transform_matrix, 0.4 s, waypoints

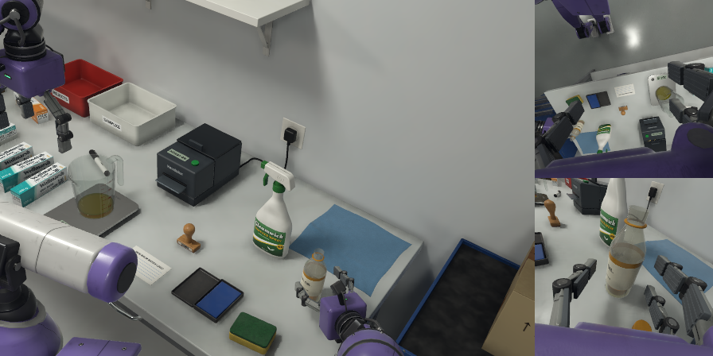R 724 -223 76, 59 75 -31, 78 -62 0, 88. L 344 229 476, 0 0 -100, 0 100 0, 128. Camera -159 -561 1071, 69 41 -60, 57 -81 11
right matrix: 0.194 0.785 0.589 0.724 0.245 -0.620 0.746 -0.223 0.950 0.000 -0.312 0.076; gripper: 0.088
left matrix: -1.000 -0.001 -0.001 0.344 -0.001 1.000 -0.001 0.229 0.001 -0.001 -1.000 0.476; gripper: 0.128

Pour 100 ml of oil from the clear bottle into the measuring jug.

right matrix: 0.195 0.786 0.587 0.685 0.245 -0.618 0.747 -0.273 0.950 -0.002 -0.313 0.119
left matrix: -1.000 -0.001 0.000 0.344 -0.001 1.000 -0.001 0.229 0.000 -0.001 -1.000 0.476
